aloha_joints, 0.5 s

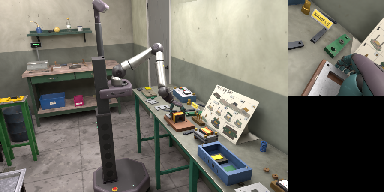R joints 11 62 -37 110 -61 -54 46, 463 -231 898, 2 3 -100, 100 4 2, 74, tips 15 3 125, 21 92 126, 4 92 125, -13 92 121, -27 87 110. Torso joints 813. Base. Camera -168 -1754 1625, 22 92 -33, 97 -25 -4
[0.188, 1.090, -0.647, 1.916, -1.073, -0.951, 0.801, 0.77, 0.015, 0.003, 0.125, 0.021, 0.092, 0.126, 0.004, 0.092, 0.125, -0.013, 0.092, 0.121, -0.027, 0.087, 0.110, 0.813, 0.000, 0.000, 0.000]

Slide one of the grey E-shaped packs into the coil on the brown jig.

[0.240, 1.117, -0.657, 1.841, -1.159, -0.963, 0.865, 0.62, 0.016, 0.037, 0.121, 0.020, 0.073, 0.125, 0.005, 0.082, 0.125, -0.012, 0.087, 0.122, -0.027, 0.089, 0.109, 0.814, 0.000, 0.000, 0.000]
